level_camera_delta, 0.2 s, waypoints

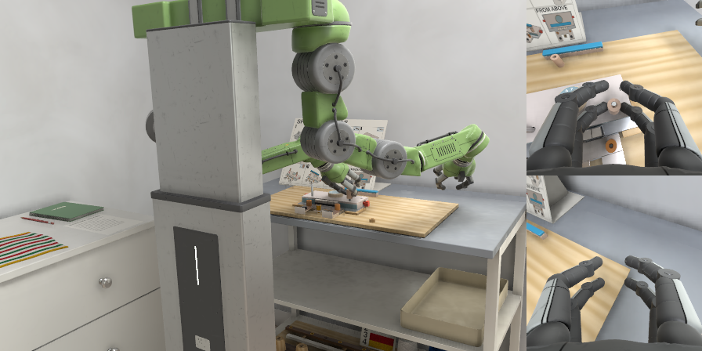R 586 386 1593, 7 64 77, 100 0 -10, 31, tips 18 -24 147, 18 23 147, -18 23 146, -18 -23 147. L 271 399 1621, 58 65 49, 63 2 -77, 15, tips 19 15 146, 18 -16 147, -18 -16 147, -18 16 147. Base. Camera 485, -1 21 98, 100 5 0

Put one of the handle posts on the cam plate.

R500500500500500500499t500500500i500500500m500500500r500500500 L500508500500500500501t500501500i500499500m500504498r500496498 B500500500
